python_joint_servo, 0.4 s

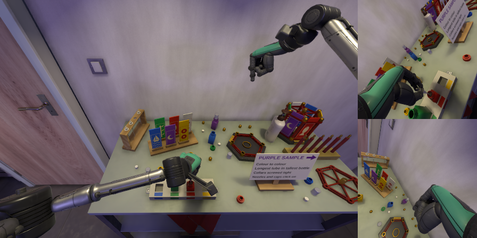R joints 73 45 -44 74 74 -82 -10, 601 -284 1252, -1 0 -100, 87 49 0, 0, tips 21 44 80, 17 48 125, 6 43 74, -10 40 66, -22 39 60. L joints 38 27 -75 111 12 -69 51, 377 -52 952, 6 0 -100, -87 49 -5, 5, tips 15 -35 125, 23 -55 126, 6 -55 125, -10 -43 56, -22 -42 51. Torso joints 422. Base. Head 0 40. Camera 87 0 1491, 76 0 -65, 0 -100 0
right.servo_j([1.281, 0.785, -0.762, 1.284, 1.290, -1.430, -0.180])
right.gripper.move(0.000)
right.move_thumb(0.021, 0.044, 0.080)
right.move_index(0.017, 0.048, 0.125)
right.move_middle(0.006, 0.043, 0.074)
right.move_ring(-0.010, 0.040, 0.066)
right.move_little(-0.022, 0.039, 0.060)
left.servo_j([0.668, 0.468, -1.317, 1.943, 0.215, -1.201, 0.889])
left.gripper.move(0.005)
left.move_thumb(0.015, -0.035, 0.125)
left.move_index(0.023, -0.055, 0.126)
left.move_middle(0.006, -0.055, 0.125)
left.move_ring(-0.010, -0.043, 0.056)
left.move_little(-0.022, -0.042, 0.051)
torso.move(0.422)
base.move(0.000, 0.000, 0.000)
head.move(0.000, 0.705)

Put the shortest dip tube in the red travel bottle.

left.servo_j([0.655, 0.465, -1.324, 1.920, 0.198, -1.177, 0.892])
left.gripper.move(0.000)
left.move_thumb(0.016, -0.044, 0.122)
left.move_index(0.022, -0.049, 0.124)
left.move_middle(0.006, -0.051, 0.123)
left.move_ring(-0.011, -0.043, 0.056)
left.move_little(-0.022, -0.042, 0.050)
